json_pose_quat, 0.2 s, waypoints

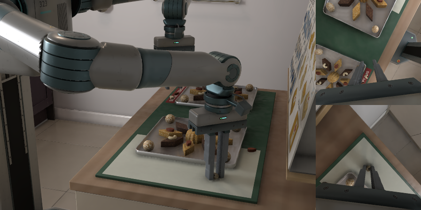R 674 -222 20, 0 0 -100, -78 -63 0, 18. L 447 209 95, 0 0 -100, -84 -54 0, 34. Base. Camera 815 -1118 518, -29 90 -34, 95 31 0
{"right": {"position": [0.674, -0.222, 0.020], "rotation": [0.000, -0.902, 0.433, 0.002], "gripper": 0.018}, "left": {"position": [0.447, 0.209, 0.095], "rotation": [0.001, -0.877, 0.480, 0.000], "gripper": 0.034}, "base": [0.000, 0.000, 0.000]}

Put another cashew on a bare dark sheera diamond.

{"right": {"position": [0.674, -0.222, 0.021], "rotation": [0.003, -0.902, 0.433, -0.001], "gripper": 0.015}, "left": {"position": [0.448, 0.209, 0.094]}}
